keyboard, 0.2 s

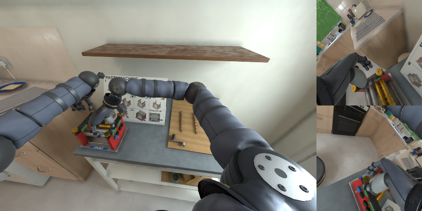R -235 395 300, 0 100 0, -88 0 -47, 30, tips 15 24 124, 24 69 125, 6 69 125, -10 40 66, -21 39 60. L -386 379 434, -4 100 3, 98 5 -17, 30, tips 15 -24 124, 24 -69 125, 6 -69 125, -10 -40 66, -21 -39 59. Base. Head -33 39. Camera 546, 0 63 78, 100 0 0

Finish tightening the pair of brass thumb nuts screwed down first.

R> f7 x1 L> d3 f5 w13 k1 q5 l2
